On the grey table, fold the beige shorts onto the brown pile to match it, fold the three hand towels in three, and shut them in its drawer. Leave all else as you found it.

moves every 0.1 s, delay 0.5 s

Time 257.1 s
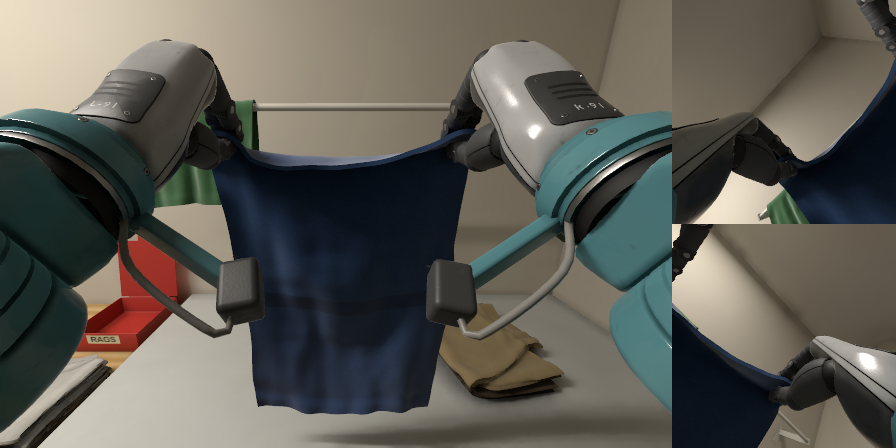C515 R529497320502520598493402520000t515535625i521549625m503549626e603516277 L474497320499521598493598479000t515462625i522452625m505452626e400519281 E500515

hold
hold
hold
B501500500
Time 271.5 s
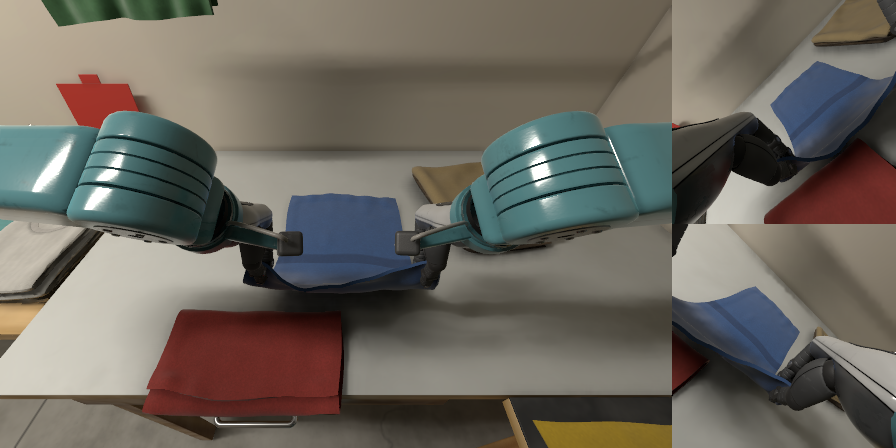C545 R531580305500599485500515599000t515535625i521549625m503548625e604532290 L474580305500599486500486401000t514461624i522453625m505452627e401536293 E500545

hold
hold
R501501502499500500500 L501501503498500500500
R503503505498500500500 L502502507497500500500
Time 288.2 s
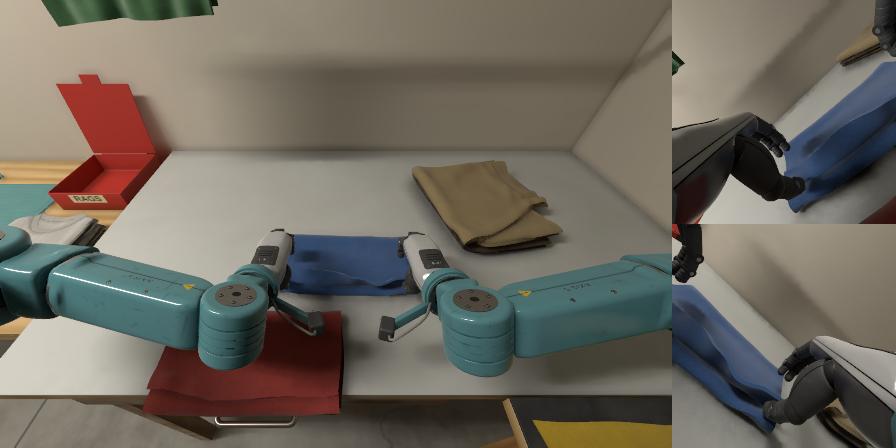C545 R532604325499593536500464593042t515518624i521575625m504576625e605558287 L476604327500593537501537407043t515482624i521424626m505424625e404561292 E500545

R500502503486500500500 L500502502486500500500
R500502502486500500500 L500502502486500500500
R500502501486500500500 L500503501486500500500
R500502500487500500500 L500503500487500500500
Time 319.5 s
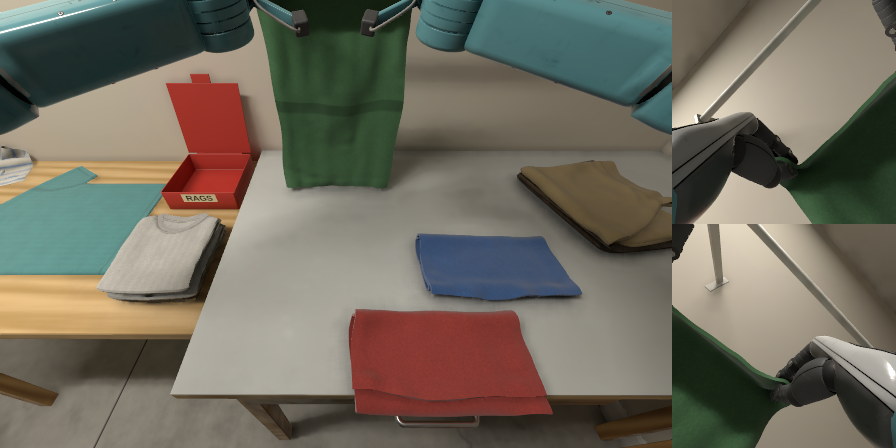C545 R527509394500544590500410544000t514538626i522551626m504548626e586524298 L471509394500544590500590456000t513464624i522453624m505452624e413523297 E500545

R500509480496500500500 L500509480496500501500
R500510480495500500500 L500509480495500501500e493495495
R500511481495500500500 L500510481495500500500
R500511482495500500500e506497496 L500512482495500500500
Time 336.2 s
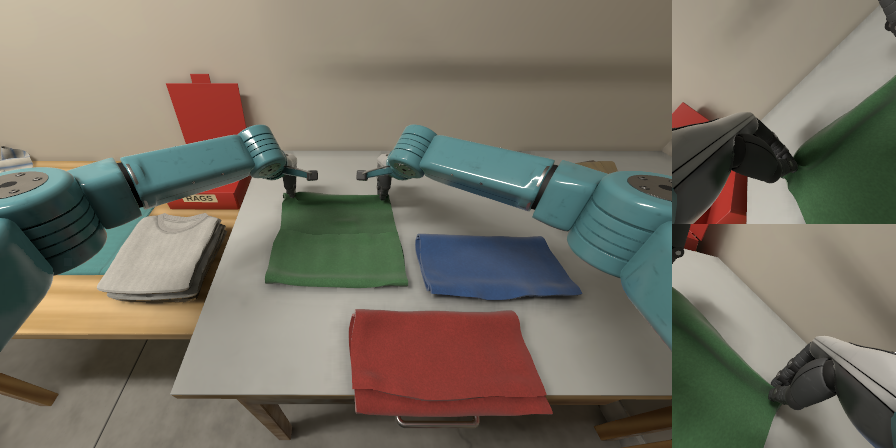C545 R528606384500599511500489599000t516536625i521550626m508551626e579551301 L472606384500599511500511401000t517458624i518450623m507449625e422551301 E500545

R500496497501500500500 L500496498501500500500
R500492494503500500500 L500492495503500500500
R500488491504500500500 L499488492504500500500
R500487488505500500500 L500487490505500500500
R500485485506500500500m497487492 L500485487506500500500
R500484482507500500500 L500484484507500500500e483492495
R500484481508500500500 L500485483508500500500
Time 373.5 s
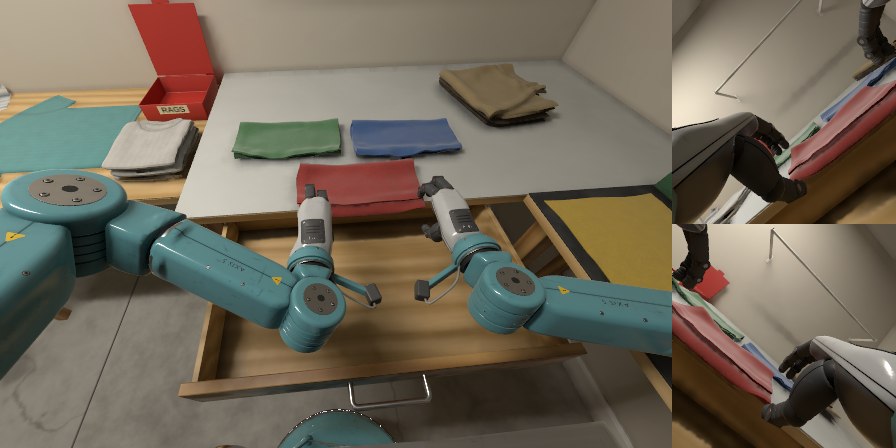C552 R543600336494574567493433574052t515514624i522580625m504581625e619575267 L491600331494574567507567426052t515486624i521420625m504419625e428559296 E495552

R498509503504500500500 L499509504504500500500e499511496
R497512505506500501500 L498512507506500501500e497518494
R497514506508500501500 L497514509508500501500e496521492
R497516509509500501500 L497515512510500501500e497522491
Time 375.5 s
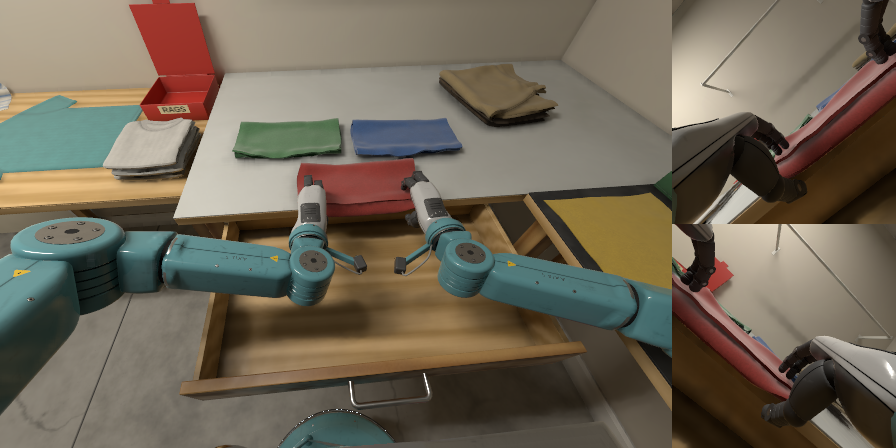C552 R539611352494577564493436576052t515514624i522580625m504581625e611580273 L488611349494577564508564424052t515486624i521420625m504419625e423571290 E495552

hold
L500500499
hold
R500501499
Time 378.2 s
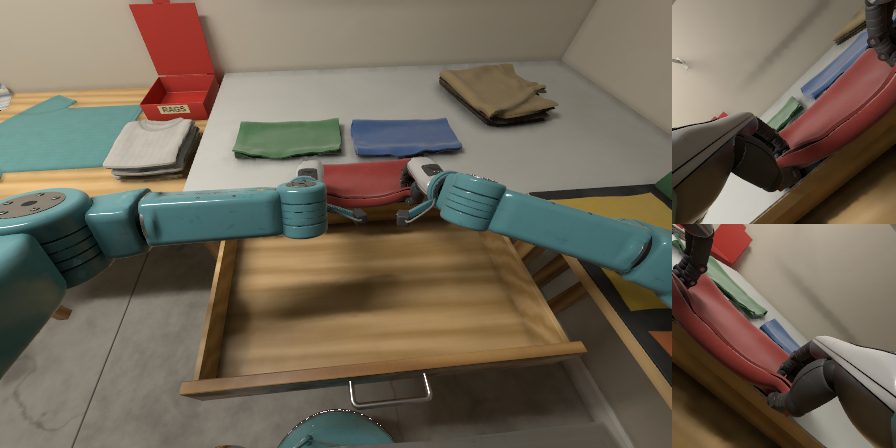C552 R539607356496593537491462592018t516531624i522563625m504564625e610571282 L488607353496593538509538408012t515468625i521441626m504441626e421564293 E495552

R500497499507500500500t500507500i499494500m500495500 L500496499507500500500t500494499i500505499m500504498
R500496499507500501500t500505499i499493499m500494499 L500496499507500501500t501480494i498512495m500507495
R500497500t500503499i500491499m500493499 L500497500t503466487i497520491m501511493
R500498500t500503498i500494499m500492499 Lt504459480i497526486m501515491
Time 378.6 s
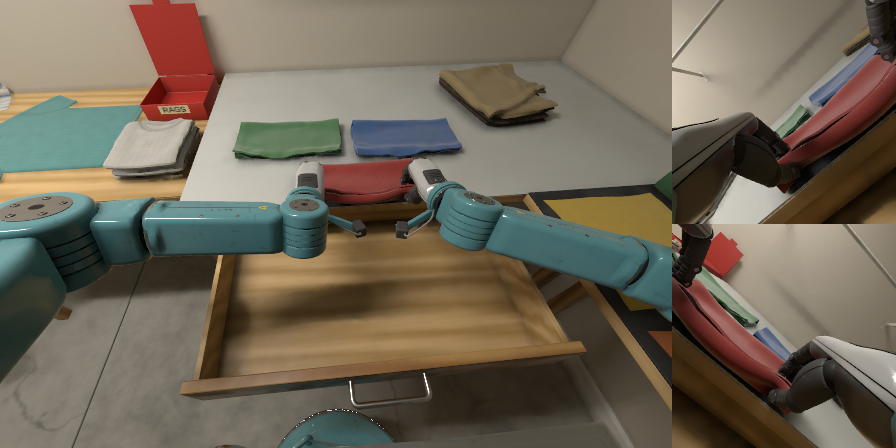C552 R539606357495587550492450586009t515535625i522559626m504560625e610574280 L488606354495586550508550414007t516466626i521445627m504445627e421565293 E495552

Ri500496499
Rm500492498 Li496526487
Rt501515496i499491497m500495497 Lt503462481
Rt502528490i498483493m501492495 Lm497515492
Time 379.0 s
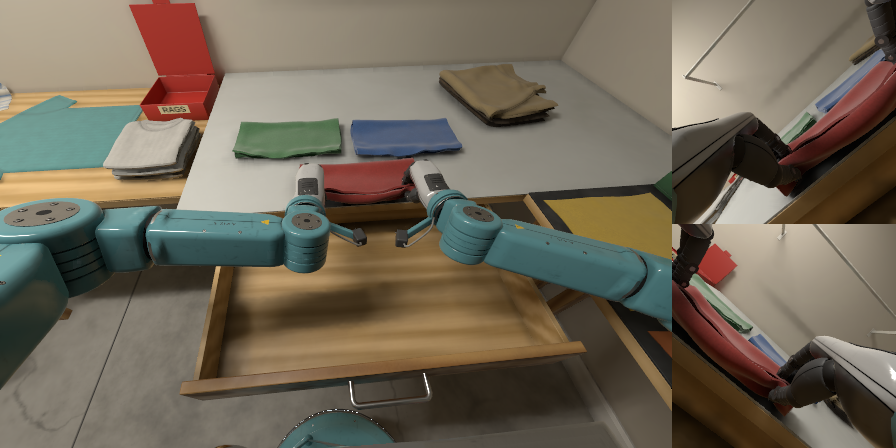C552 R539605356494581558492442581007t515535626i521556627m504557626e611576278 L488605354494581558508558419005t515466626i521447626m504447627e422566292 E495552

Rt504539483i497475488m501488493
Rt505541480i497475487m501487492
hold
Rm504488493
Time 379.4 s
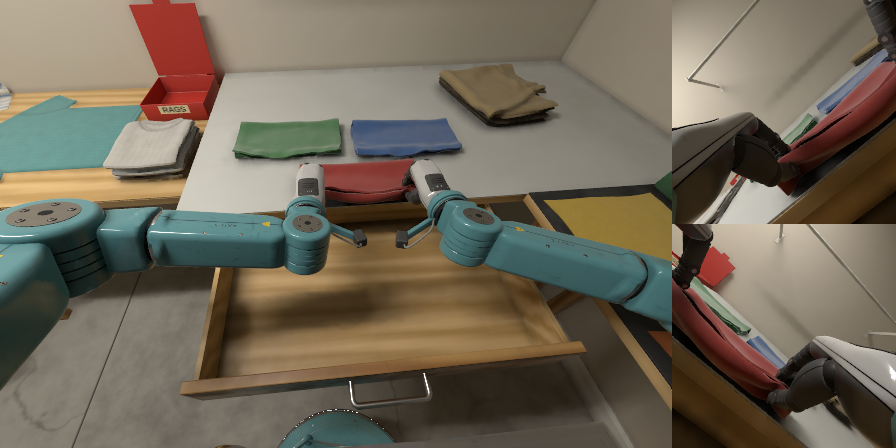C552 R539604357494581558493442581007t515531626i522554626m504552627e611576278 L488604354494581558508558419003t517464625i522446626m509447627e422566292 E495552

Ri497475487
hold
Rt504539481m501487493
hold
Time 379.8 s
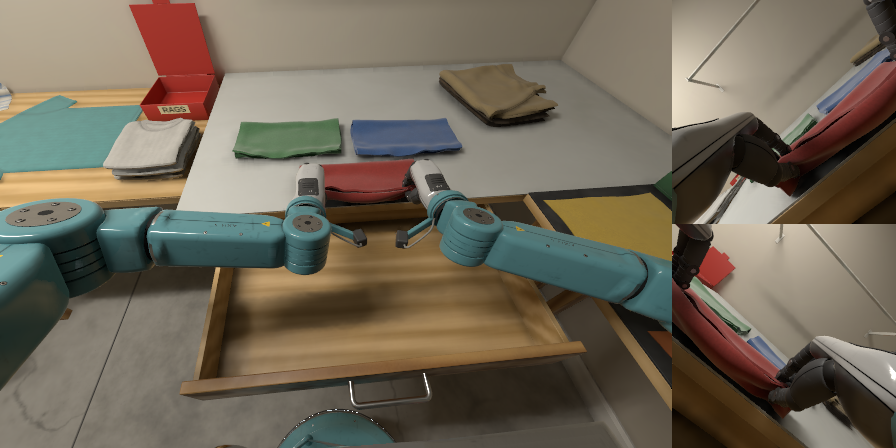C552 R539604357494581558493442581002t515535625i521551626m501552625e611576278 L488604354494581558508558419002t516464625i522447626m501448626e422566292 E495552

L500499500
R500496499 L500496499
R500492498 L500492498
R500488497 L499488496
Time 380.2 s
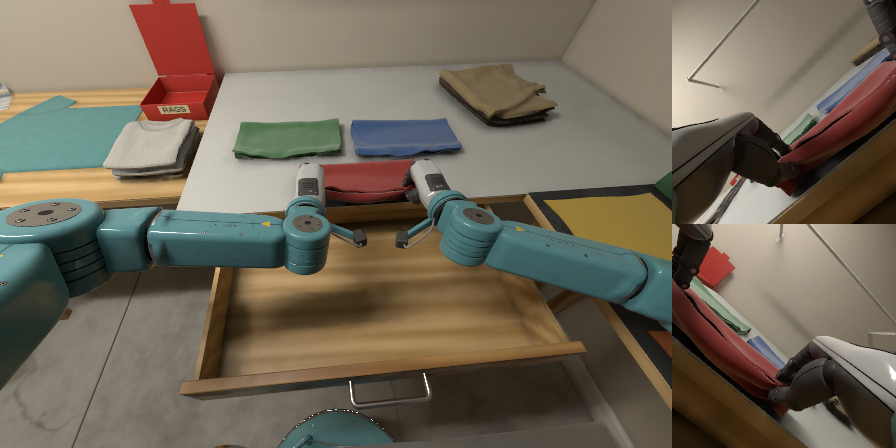C552 R539604357494581558493442581002t516535625i522551626m505552626e611576278 L488604354494581558508558419002t516464625i522447626m501448626e422566292 E495552

R500485496 L499485494e497491503
R499482494 L499483493e496489503
R499482492499500499500 L499482492499500500500
R498483490e503490504 L498482490
R497485489499500500500 L497484488499500500500
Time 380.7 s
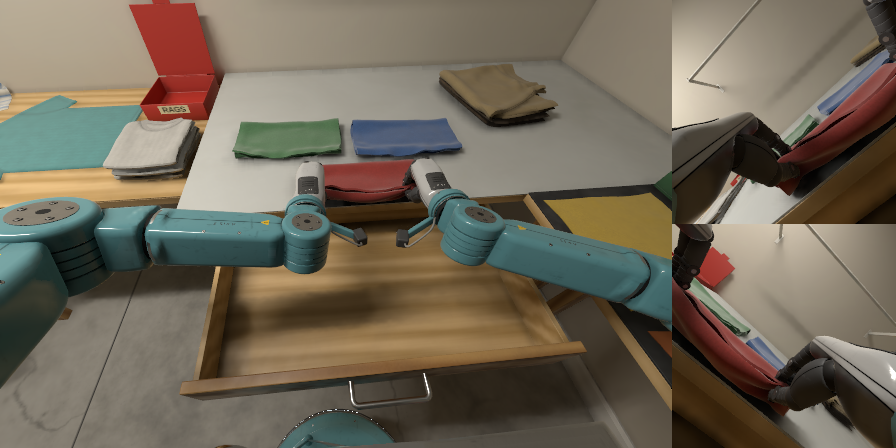C552 R539602356494581558493442581002t516535625i522552626m505552626e611575278 L488601353494581558508558419002t516464625i522447626m501448626e421565293 E495552

R495486487498500500500 L495486486498500500500
R493486484498500500500 L493487484498500500500
R490487482498500500500 L490488482498500500500
R487489481498500500500 L487489481498500500500
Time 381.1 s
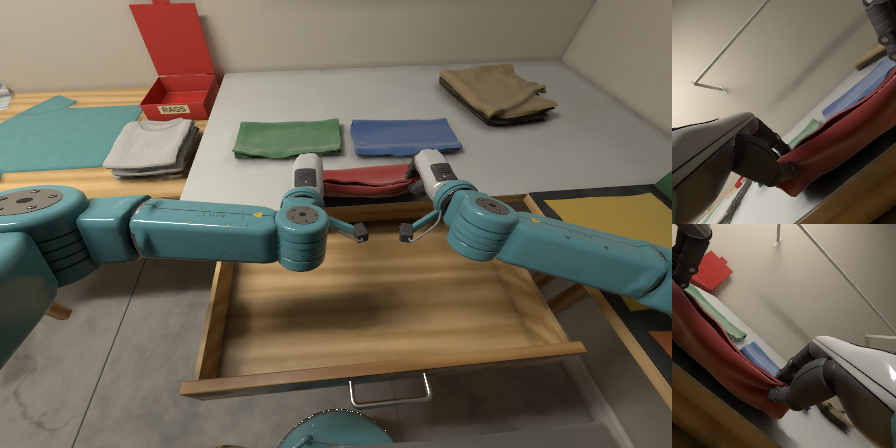C552 R538594352495582557492442581002t516535625i522552626m505552626e612572279 L487594349494582558508558419002t516464625i522447626m501448626e419561293 E495552

R485492483498500500500 L485492483498499500500e486494496
R484494486498500499500 L485494486498499500500e486494496
R483498490498500499500 L484498491498500500500e484496494
R482500494498500500500 L482501495498500500500e481498492
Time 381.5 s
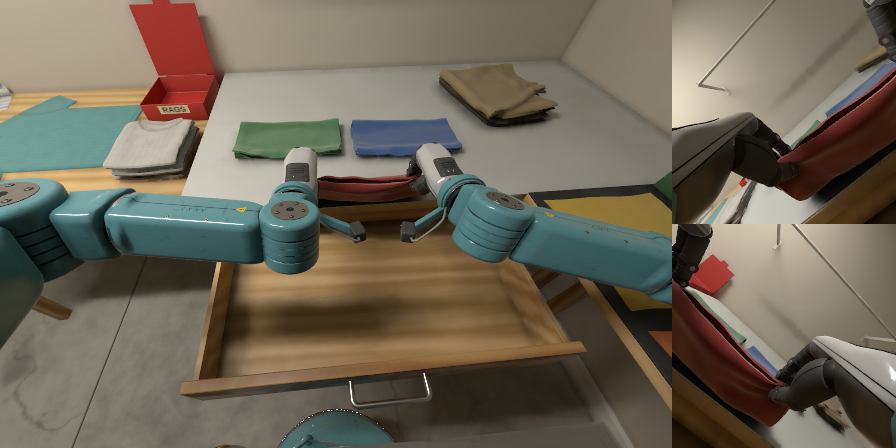C552 R536589347495583556492444582002t516535625i522551626m505552626e612571281 L485589343495583556508556418002t516465625i522447626m501448626e415559293 E495552

R480503497498500500500 L479503496498500500500e479498490
R478505497 L478505496e478499488
R477507497499500500500 L477507497499500500500e478499487
R477508497499500500500 L478508498498500500500
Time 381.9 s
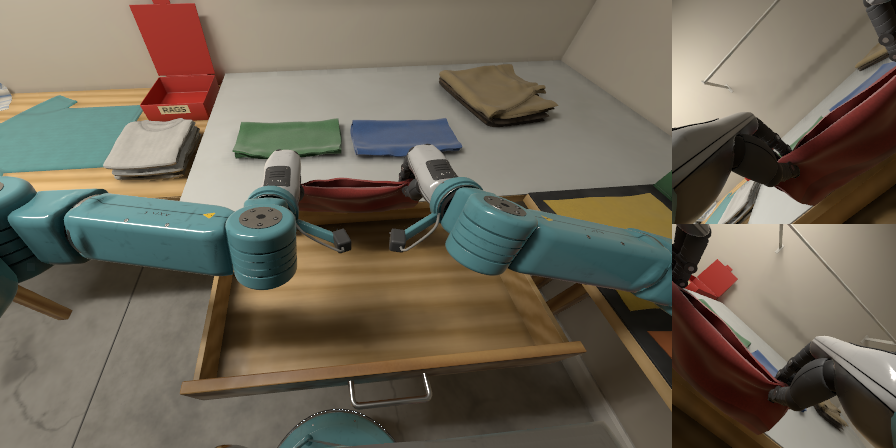C552 R530586340495584553492446584002t516535625i522551626m505552626e605573286 L479586336495584553508554416002t516465625i522447626m501448626e409557291 E495552

R479508497499500500500 L480508498
R482510498499500499500 L482509498
R484512499e486504503 L484512499
R486514500e489504501 L486515500499500500500
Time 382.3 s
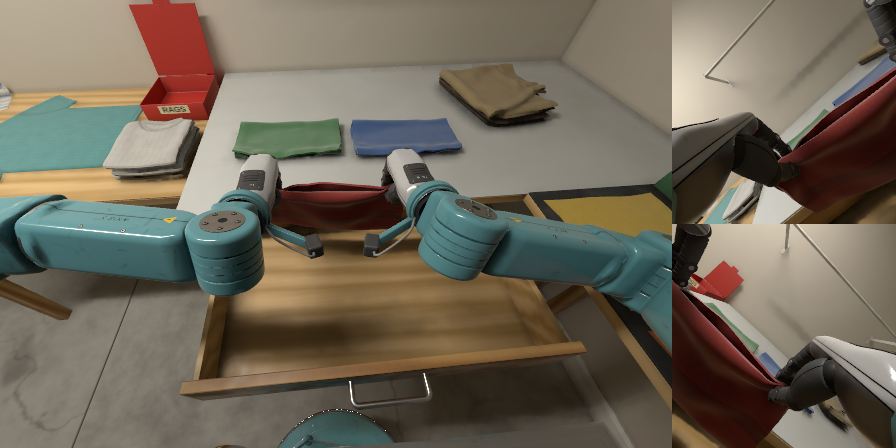C552 R521587338495586551492448585002t516535625i522551626m505552626e596577290 L470587334495586552508552415002t516465625i522447626m501448626e399556285 E495552

R488515500e491506499 L488515500
R490516500e493508498 L489515501
R492514501e495507498 L492515501
R494513501 L494513501
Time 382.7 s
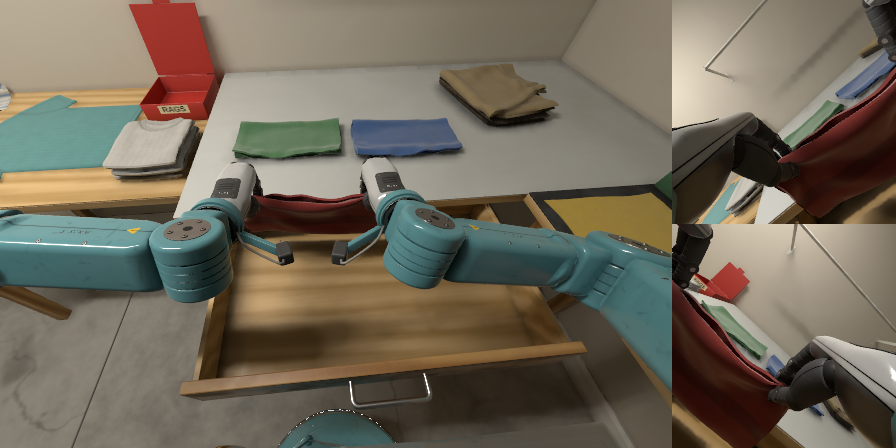C552 R512591337496586550492450586002t516535625i522551626m505552626e587580292 L461591333495586550508551414002t516465625i522447626m501448626e392557279 E495552

R496510501 L495510501
R497507501 L497507501
hold
hold
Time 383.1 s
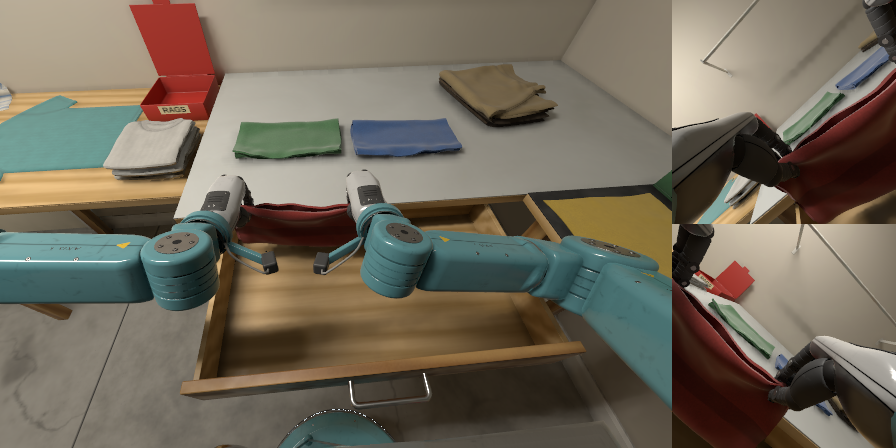C552 R507598337496586550492450586002t516535625i522551626m505552626e584583292 L456598334495587550508550414002t516465625i522447626m501448626e388559276 E495552

L500500500
hold
hold
R500500500
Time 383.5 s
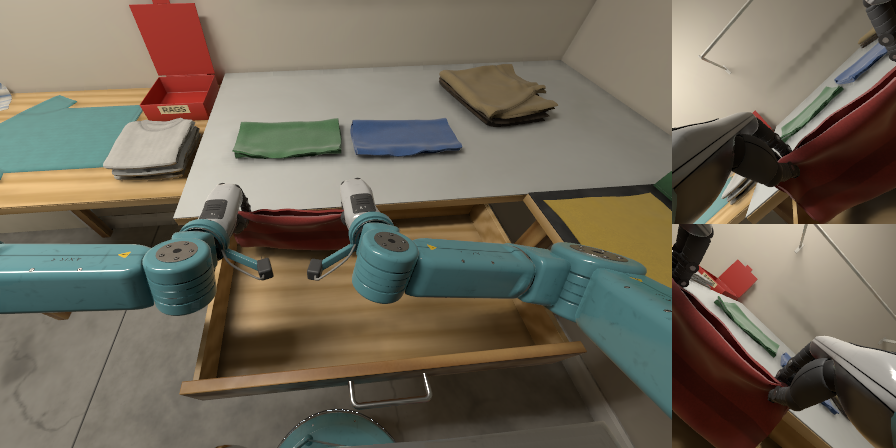C552 R506602338496586550492450586002t516535625i522551626m505552626e583585291 L455602334495587550508550414002t516465625i522447626m501448626e388560274 E495552

hold
hold
hold
hold
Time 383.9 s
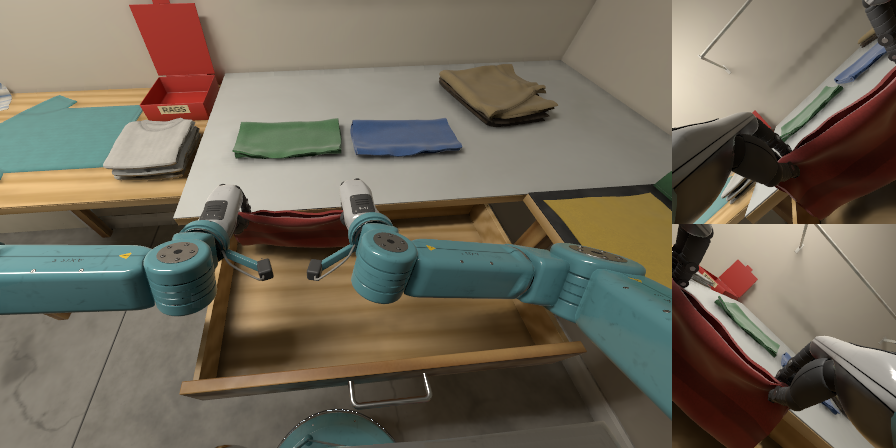C552 R506602337496586550492450586002t516535625i522551626m505552626e583585291 L455602334495587550508550414002t516465625i522447626m501448626e388560274 E495552

hold
hold
hold
hold
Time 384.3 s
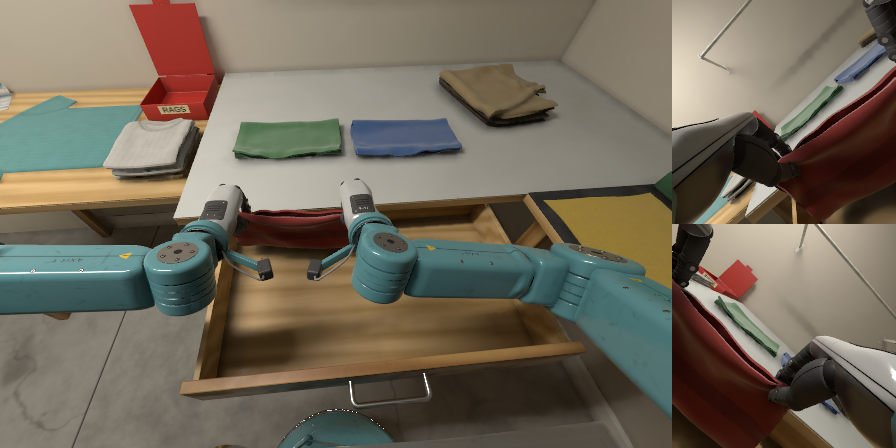C552 R506602338496586550492450586002t516535625i522551626m505552626e583585291 L455602334495587550508550414002t516465625i522447626m501448626e388560274 E495552

hold
hold
hold
hold
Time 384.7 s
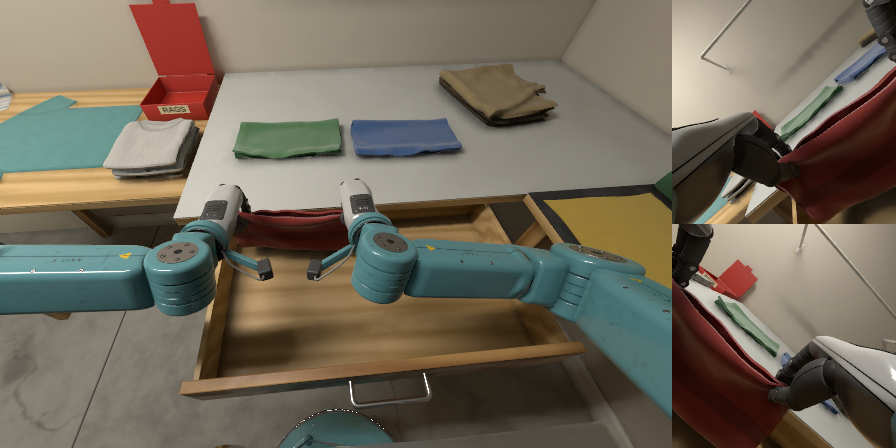C552 R506602337496586550492450586002t516535625i522551626m505552626e583585291 L455602334495587550508550414002t516465625i522447626m501448626e388560274 E495552

R500502503 L499502503501500500500
R499504506 L499504506
R499506508501500501500 L499506508501500500500
R499507508502500501500 L500507508502500500500
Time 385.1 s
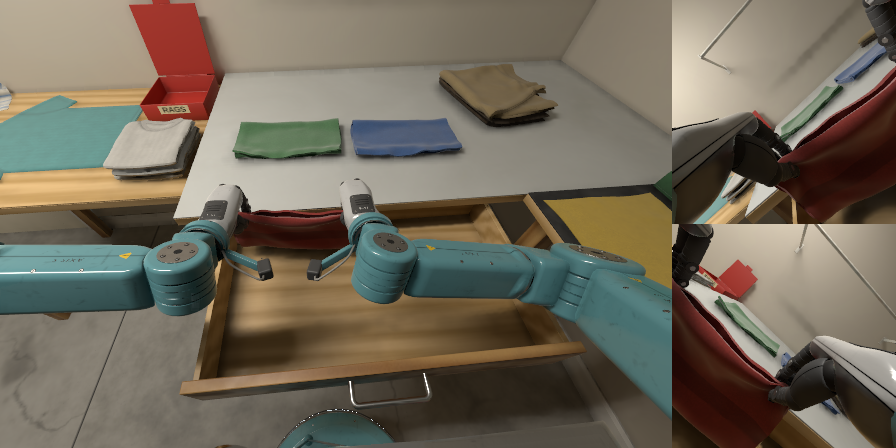C552 R506602337496586550492450586002t516535625i522551626m505552626e583585291 L455602334495587550508550414002t516465625i522447626m501448626e388560274 E495552

R500508506502500500500 L500508506502500500500
R500510502502499500500 L500509502502500500500
R500510497502499500500 L500510497502500500500
R501510492502500500500 L501510492502500500500e501505499
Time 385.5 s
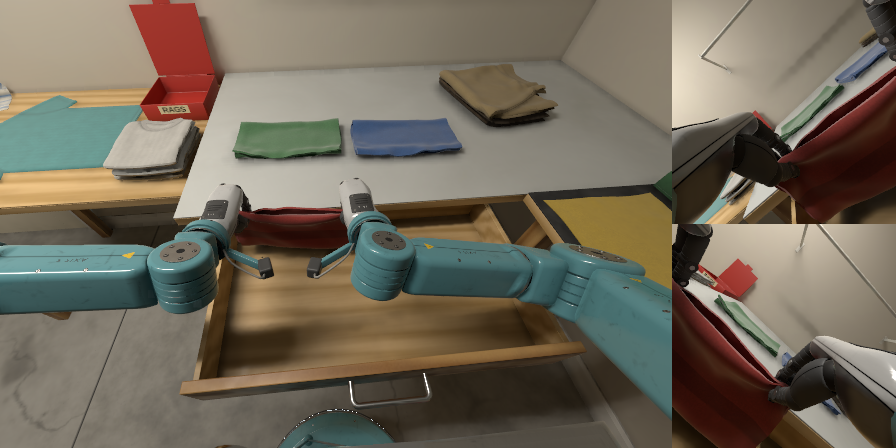C552 R505603340495586551492449586002t516535625i522551626m505552626e583585291 L454603336495586551508551414002t516465625i522447626m501448626e388561274 E495552

R501509488502500500500 L501509488502500500500
R502509486502500500500e502505494 L502508486502500500500
R502508486e502504495 L501508486
R501508487499500500500e501504495 L501508487
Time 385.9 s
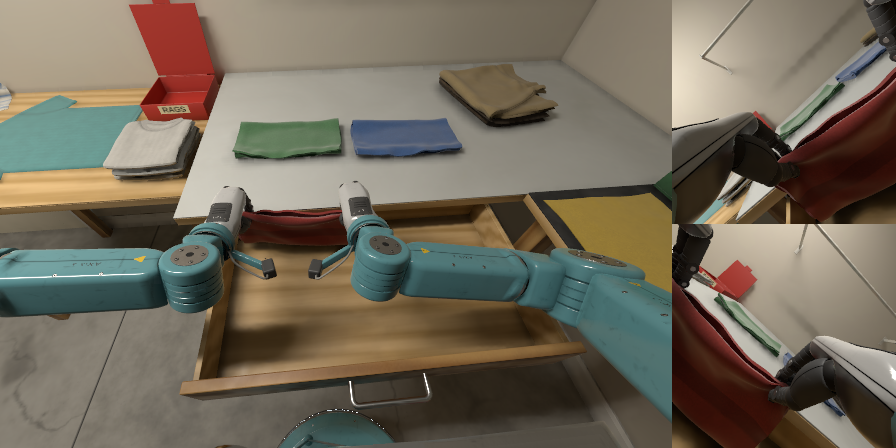C552 R505607341495585553492447584002t516535625i522551626m505552626e583586289 L454607337495584553508554416002t516465625i522447626m501448626e389564274 E495552

R501507487e501504495 L501507487499500500500
R501506487499500500500e501504495 L501507486498500500500
R501506487498500500500e501505495 L501507487498500500500
R501507487e500505495 L501507487498500500500
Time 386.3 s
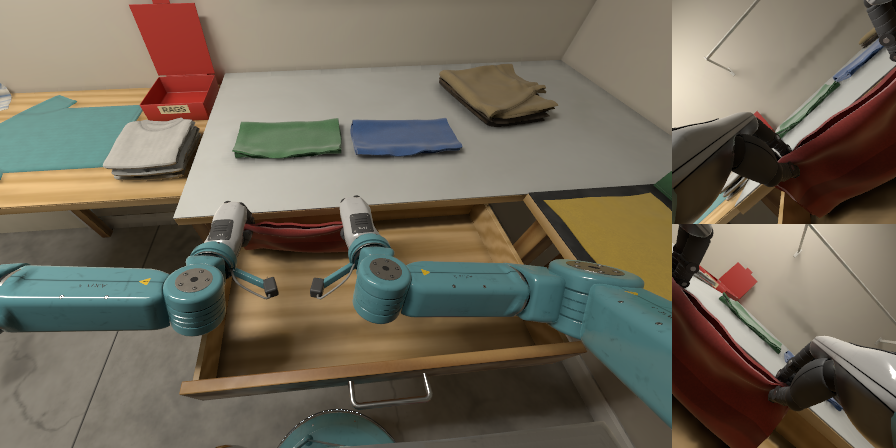C552 R506611335495583555492445583002t516535625i522551626m505552626e584589287 L455611331495583555508556417002t516465625i522447626m501448626e389566273 E495552

R502508488498500499500e500504496 L501507488497500500500
R501508488497500499500 L501508488497500500500
R501509489496500500500 L501509489497500500500
R501509489496500500500 L501509489496500500500
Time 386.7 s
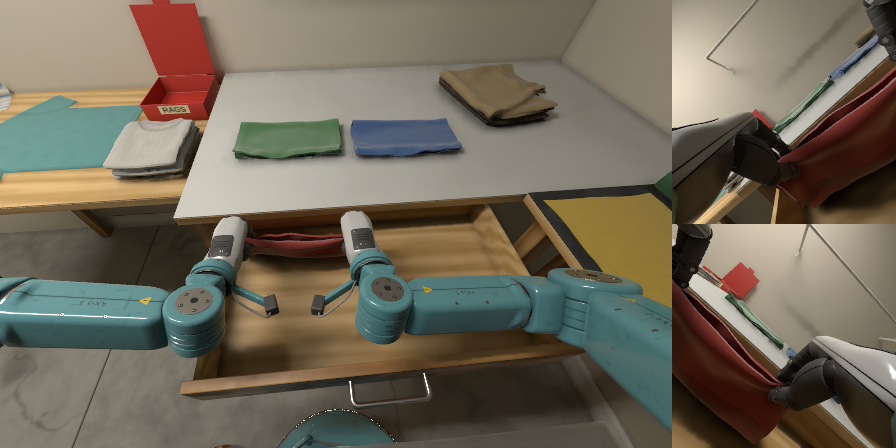C552 R506614330494584553492446584002t516535625i522551626m505552626e585591285 L455614326495584554508554416002t516465625i522447626m501448626e389568271 E495552

R501510490496500500500 L501510490496500500500
R501510490496500499500 L501510490496500499500
R501510490496500499500 L501510490496500499500
R500510490495500500500 L501511491495500500500
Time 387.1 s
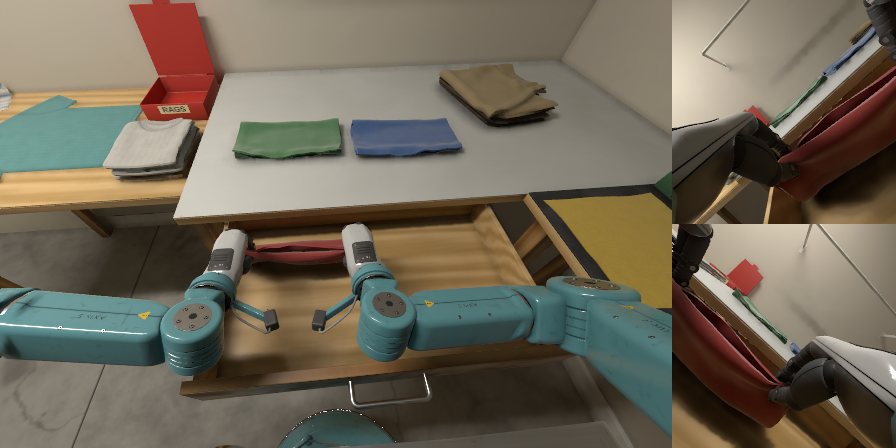C552 R507617324495587550491450586002t516535625i522551626m505552626e585593282 L456617321495586550508550414002t516465625i522447626m501448626e389570270 E495552

R500511491494500500500 L501511492495500500500e501501501
R501512492494500499500 L501511492494500499500e501500501
R501512493494500499500 L501511492494500499500
R501511492494500500500 L500512492494500500500
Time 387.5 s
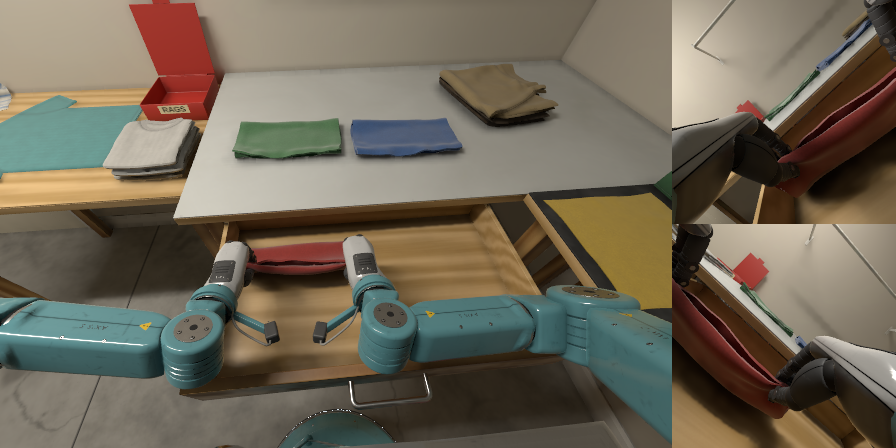C552 R508622320496589545491455589002t516535625i522551626m505552626e585594280 L456622316496589545509545411002t516465625i522447626m501448626e389572268 E495552

R501511493494500500500e500500499 L500511494494500500500
R501511495495500499500 L501510495494500499500
R500509497495500499500 L501509496495500499500i496526487
R500507497495500500500 L500508496496500500500
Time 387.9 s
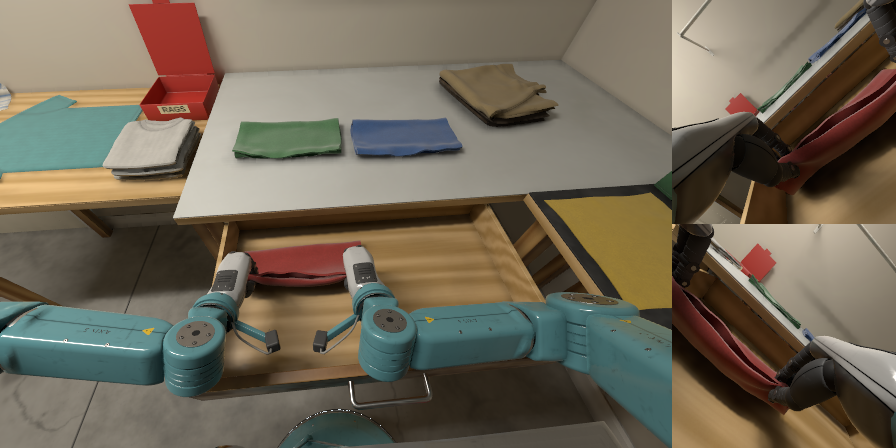C552 R508627316497593537491463592002t516534625i522551626m505552625e585596278 L457627312497593537509538408002t516465625i522447626m501448626e389573268 E495552

R500505498496500500500 L500506498496500500500
R501504499 L500504499
R500502499499500500500 L500502500499500500500
hold
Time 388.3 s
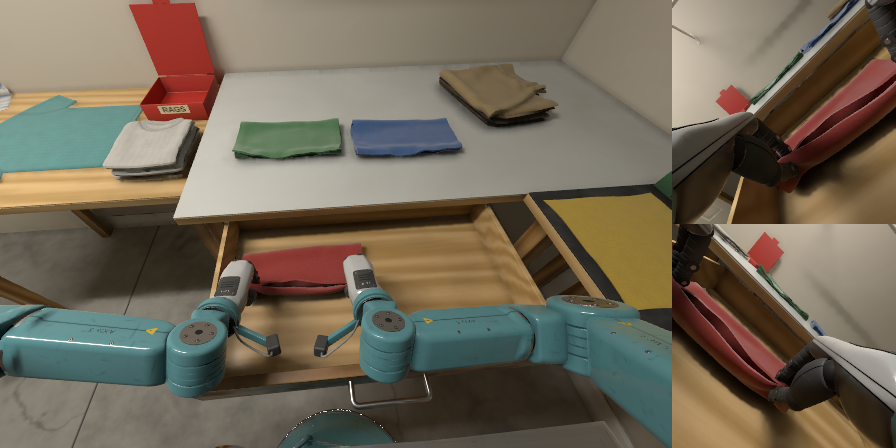C552 R508631313497595530491470595002t516534625i522551626m505552625e585596278 L457631310497595530509530405002t516465625i522447626m501449626e390574268 E495552

hold
hold
hold
R500501498498500499500t504539481i497476488m500488494 L500501499498500500500
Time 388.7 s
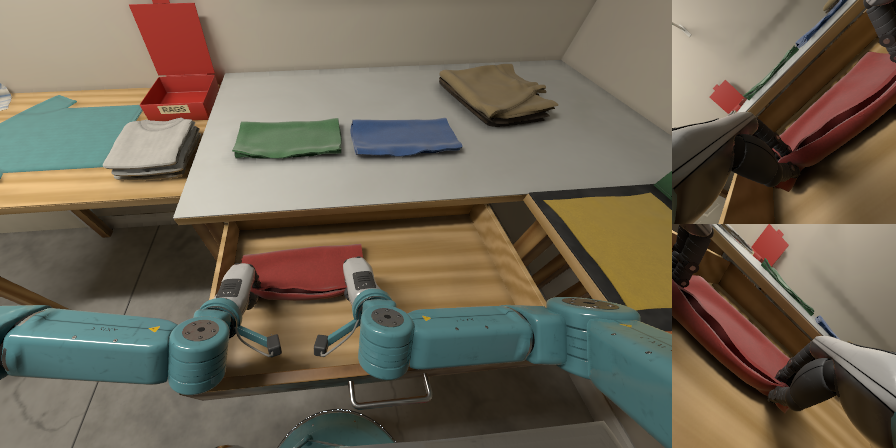C552 R508633312497596526491474596002t516534625i522551626m505552625e586596277 L457633309497596526509526404002t516465625i522447626m501449626e390574268 E495552

R500502496497500499500t502527488i498486493m500496496 L500501497497500499500t502473488i498515493m503505496
R500501497496500500500t500503497i500507499m499511500 L500501498496500499500t500497497i499495499m503489500
R501500498496500500500t500486499i500520500m500518500 L500500498496500500500t498514499i499482500m502478501
R501499498496500500500t500483499i501523499m500516500 L500499498496500500500t498517499i498479499m501484499
R500499498496500499500t500482500i500521499m500516500 L500499497496500499500t498519500i498479498m501484499
R500498497495500499500t500493500i500509499m500508500 L500498497495500499500t500508500i499491499m501493499
R500498497495500500500i500501500 L501498497495500500500t500501500i500498500m500496500e500494504
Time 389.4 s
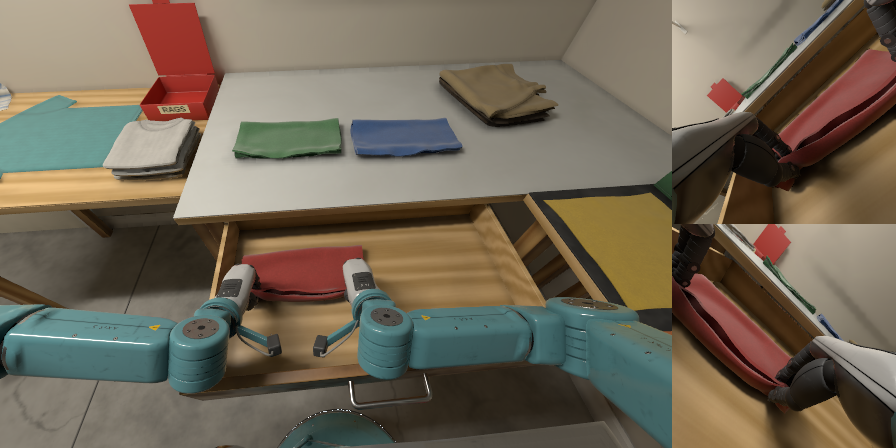C552 R508634311498597523491476597003t515534625i521552626m504553625e585597277 L457634308498597523510524403003t517465625i523447626m502448625e389574268 E495552

R501499497495500500500 L501498497495500500500e500494504
R501499497495500499500t500501500 L500499497496500500500e499496502
R500499497496500499500t500501500 L500499497496500500500i500501500m500501500
R499499497496500500500 L500499497495500499500
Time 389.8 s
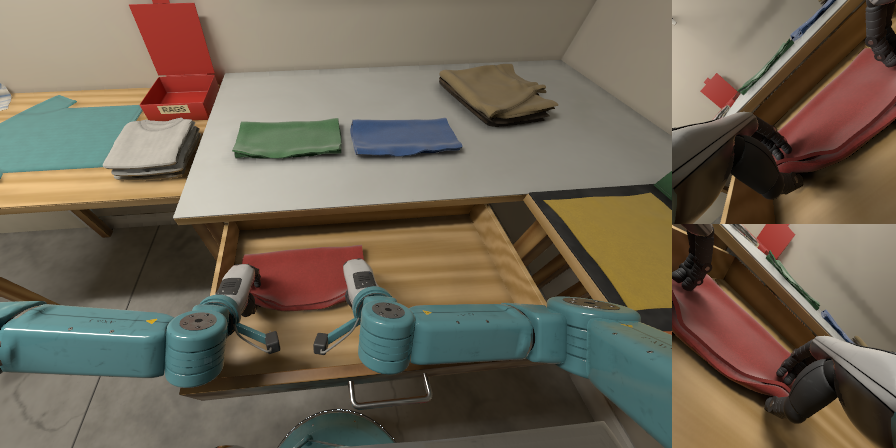C552 R508633310499599516490484598043t515518624i521577625m504574625e585596278 L457633307499599516510516402043t515483624i521424625m504425625e389573268 E495552

R500499496495500500500 L501499496495500499500
R501499495495500500500 L500499495495500500500
R501498494494500499500 L500499495494500500500
R501498494493500499500 L500498495494500499500
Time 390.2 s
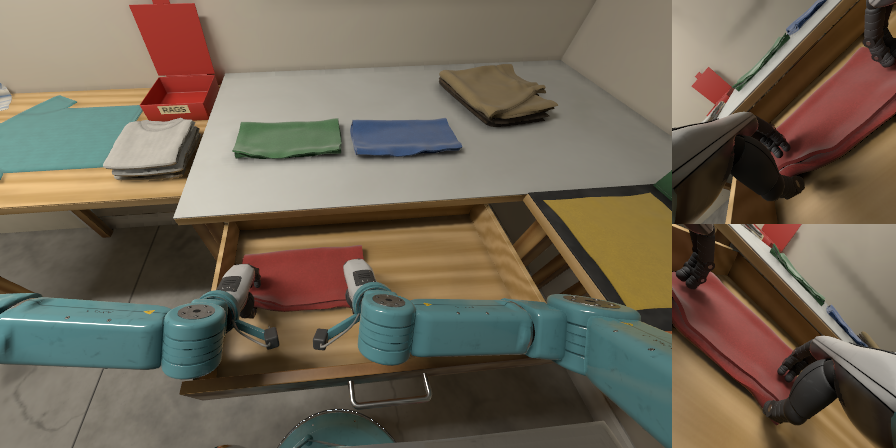C552 R509633308499600509490491599041t515519624i521575625m504575625e585596279 L457633305499600510510510401041t515481624i521425625m504425625e389571269 E495552

R500498494493500499500 L501497494493500499500
R500498494494500499500e498498504 L501497493493500499500
R500498493495500500500 L501498492495500500500
R501499491497500500500 L501499492497500500500
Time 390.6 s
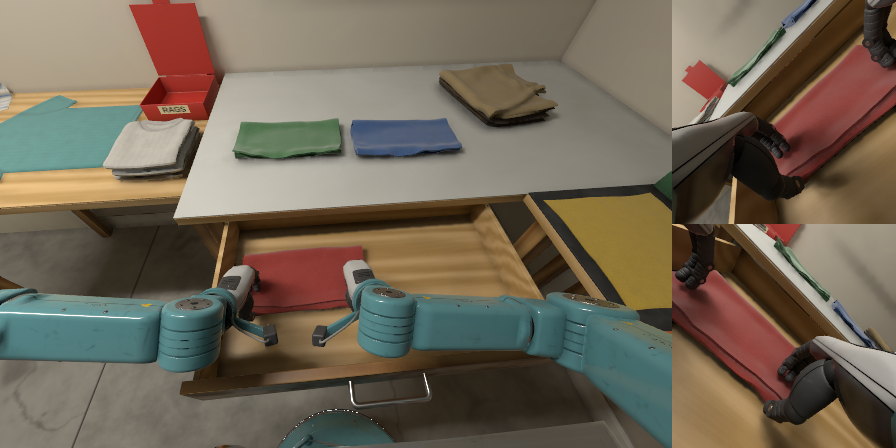C552 R509633306499600503490497599040t515519624i521575625m504575625e584596279 L457632303499600503510503401040t515481624i521425625m504426625e388570269 E495552

R501499490498500500500 L501500491498500500500
R501499490497500500500 L500499490498500500500
R501499491497500499500 L501499490497500500500
R501498492498500499500 L501498491497500500500
